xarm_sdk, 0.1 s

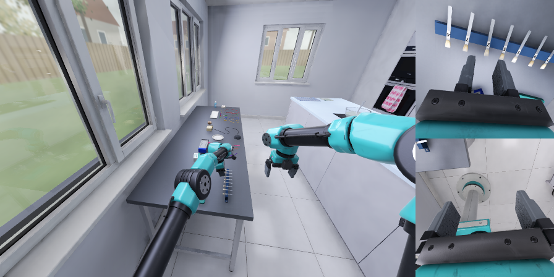R 575 -282 1079, 0 0 -100, 0 -100 0, 94. L 822 -48 848, -1 -26 -97, -100 2 0, 32. Camera 61 5 1528, 87 5 -48, 6 -100 0
right.set_servo_cartesian([575.4, -281.8, 1079.2, -179.9, 0.0, 0.0])
right.set_gripper_position(850)
left.set_servo_cartesian([822.4, -47.8, 847.7, 180.0, -15.0, -91.0])
left.set_gripper_position(287)

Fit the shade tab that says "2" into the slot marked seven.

left.set_servo_cartesian([821.4, -48.8, 842.7, 179.9, -15.0, -90.8])
left.set_gripper_position(142)
